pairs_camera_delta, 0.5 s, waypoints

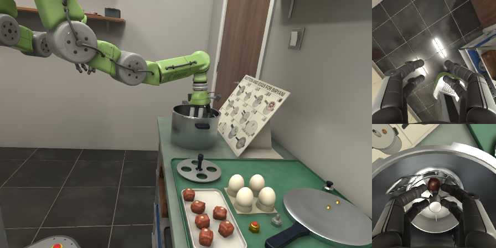R 62 10 1007, 4 96 27, -46 25 -85, 26, tips 18 -21 147, 18 21 147, -18 21 147, -18 -19 146. L -537 -292 1323, -2 86 50, 91 23 -36, 40, tips 18 28 147, 18 -28 146, -18 -28 146, -18 28 146. Base. Camera 409, 10 -94 -33

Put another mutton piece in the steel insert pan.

R: position x=+5 y=-71 z=-60 rotation rx=-0.1 ry=+3.2 rz=+1.5 grip=+4 thumb thumb_x=+0 thumb_y=-2 thumb_z=+0 index index_x=+0 index_y=+2 index_z=+0 middle middle_x=+0 middle_y=+1 middle_z=+0 ring ring_x=+0 ring_y=-3 ring_z=+1 | L: position x=+0 y=+0 z=+0 rotation rx=+0.0 ry=+0.0 rz=+0.1 grip=+1 thumb thumb_x=+0 thumb_y=+0 thumb_z=+0 index index_x=+0 index_y=+0 index_z=+0 middle middle_x=+0 middle_y=+0 middle_z=+0 ring ring_x=+0 ring_y=+0 ring_z=+0 | base forward=+0 left=+0 turn_left=+0.0
